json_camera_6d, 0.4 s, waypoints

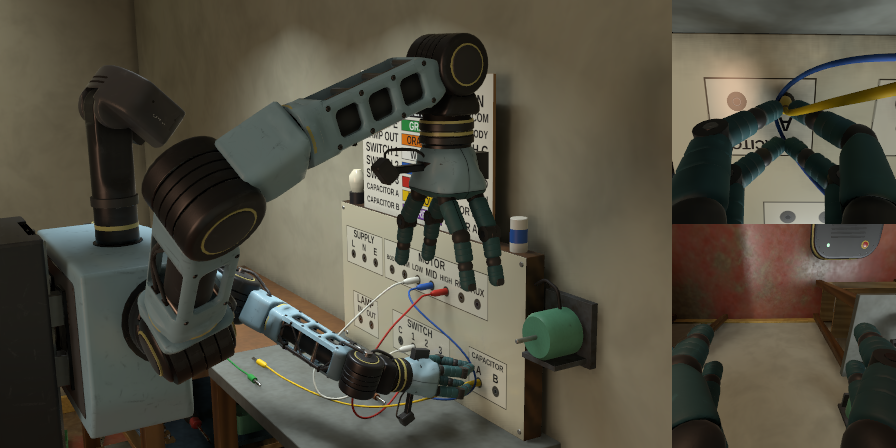R 125 44 986, 3 98 20, -46 -17 87, 112, tips 19 -66 131, 19 66 131, -19 66 131, -19 -66 131. L 235 279 1604, 87 10 48, -46 -17 87, 3, tips 19 11 129, 19 -9 129, -19 -6 130, -19 7 129. Base. Camera 691, -3 -98 -20
{"right": {"position": [0.125, 0.044, 0.986], "rotation": [-0.886, 0.119, -0.448, -0.463, -0.169, 0.870], "gripper": 0.112, "thumb": [0.019, -0.066, 0.131], "index": [0.019, 0.066, 0.131], "middle": [-0.019, 0.066, 0.131], "ring": [-0.019, -0.066, 0.131]}, "left": {"position": [0.235, 0.279, 1.604], "rotation": [-0.169, 0.981, 0.098, -0.464, -0.167, 0.870], "gripper": 0.003, "thumb": [0.019, 0.011, 0.129], "index": [0.019, -0.009, 0.129], "middle": [-0.019, -0.006, 0.130], "ring": [-0.019, 0.007, 0.129]}, "base": [0.000, 0.000, 0.000]}

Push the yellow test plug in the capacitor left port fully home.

{"right": {"position": [0.125, 0.044, 0.986], "rotation": [-0.886, 0.117, -0.449, -0.463, -0.169, 0.870], "gripper": 0.112, "thumb": [0.019, -0.066, 0.131], "index": [0.019, 0.066, 0.131], "middle": [-0.019, 0.066, 0.131], "ring": [-0.019, -0.066, 0.131]}, "left": {"position": [0.234, 0.279, 1.604], "rotation": [-0.160, 0.982, 0.103, -0.465, -0.167, 0.870], "gripper": 0.024, "thumb": [0.019, 0.020, 0.131], "index": [0.019, -0.020, 0.131], "middle": [-0.019, -0.019, 0.131], "ring": [-0.019, 0.019, 0.131]}, "base": [0.000, 0.000, 0.000]}
